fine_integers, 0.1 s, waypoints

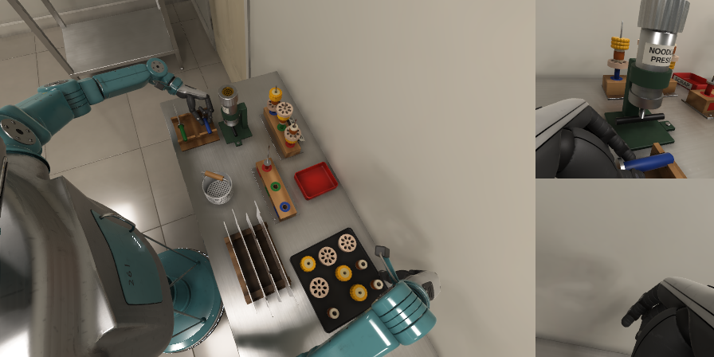R 625 -340 196, 14 23 -96, 86 -52 0, 37, tips 15 11 124, 15 82 125, 6 44 74. L 472 388 33, -13 -73 -67, -99 17 0, 3, tips 15 -33 125, 16 -58 126, 6 -43 74. Base. Camera 318 -204 822, 26 32 -91, 84 -53 5
62474,-33981,19617,-25989,-14670,-3630,3658,1529,1130,12435,1536,8203,12511,588,4373,7414,47250,38838,3262,15539,-18451,6904,306,1521,-3276,12477,1586,-5820,12605,615,-4345,7426,0,0,0

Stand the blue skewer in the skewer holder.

62483,-33997,19572,-25888,-14774,-3584,3623,1530,1108,12435,1539,8223,12512,585,4374,7426,47239,38883,3307,15460,-18536,6857,0,1620,-4287,12179,1803,-4741,12249,615,-4343,7224,40,-36,1
